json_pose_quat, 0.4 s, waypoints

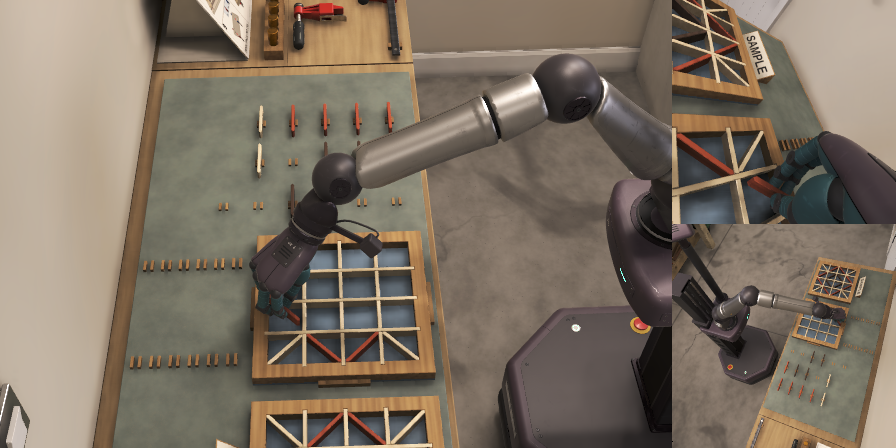R 736 184 63, 10 -5 -99, 72 69 4, 1, tips 15 40 125, 24 55 126, 7 56 125, -10 43 56, -22 42 51. Base. Camera 658 1020 1254, -1 -64 -77, -100 3 -2
{"arm": {"position": [0.736, 0.184, 0.063], "rotation": [0.057, 0.393, 0.918, -0.002], "gripper": 0.001, "thumb": [0.015, 0.040, 0.125], "index": [0.024, 0.055, 0.126], "middle": [0.007, 0.056, 0.125], "ring": [-0.010, 0.043, 0.056], "little": [-0.022, 0.042, 0.051]}, "base": [0.000, 0.000, 0.000]}

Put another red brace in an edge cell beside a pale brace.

{"arm": {"position": [0.736, 0.188, 0.061], "rotation": [0.056, 0.389, 0.920, -0.001], "thumb": [0.018, 0.059, 0.117], "index": [0.022, 0.046, 0.122], "middle": [0.006, 0.048, 0.121], "ring": [-0.010, 0.044, 0.056], "little": [-0.022, 0.041, 0.051]}}
